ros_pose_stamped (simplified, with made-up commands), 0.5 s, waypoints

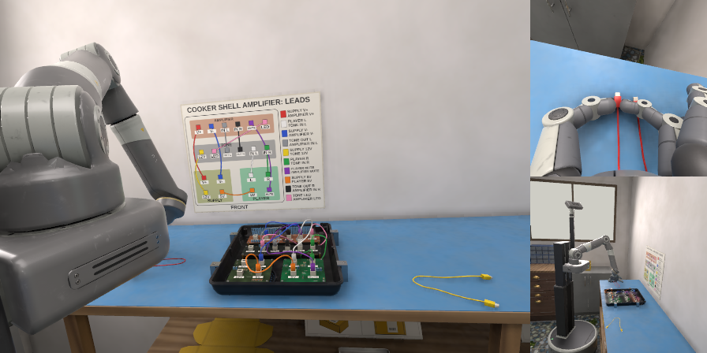R 390 420 9, -22 63 -75, 88 45 12, 5, tips 0 -16 158, 30 114 165, 0 12 159, -30 120 161. Base. Camera -128 -424 437, 85 50 -19, 49 -87 -8
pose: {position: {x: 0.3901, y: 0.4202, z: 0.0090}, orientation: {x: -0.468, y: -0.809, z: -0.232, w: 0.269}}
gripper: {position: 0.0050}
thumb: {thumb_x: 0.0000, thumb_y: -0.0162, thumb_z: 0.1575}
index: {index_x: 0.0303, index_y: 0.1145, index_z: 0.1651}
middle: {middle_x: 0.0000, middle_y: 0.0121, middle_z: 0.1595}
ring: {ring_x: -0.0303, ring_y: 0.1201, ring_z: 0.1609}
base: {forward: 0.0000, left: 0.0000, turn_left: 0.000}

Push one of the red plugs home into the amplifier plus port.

pose: {position: {x: 0.3892, y: 0.4197, z: 0.0268}, orientation: {x: -0.469, y: -0.809, z: -0.229, w: 0.272}}
gripper: {position: 0.0000}
thumb: {thumb_x: 0.0000, thumb_y: -0.0108, thumb_z: 0.1544}
index: {index_x: 0.0303, index_y: 0.0991, index_z: 0.1748}
middle: {middle_x: 0.0000, middle_y: 0.0032, middle_z: 0.1553}
ring: {ring_x: -0.0303, ring_y: 0.1079, ring_z: 0.1696}
base: {forward: 0.0000, left: 0.0001, turn_left: 0.000}
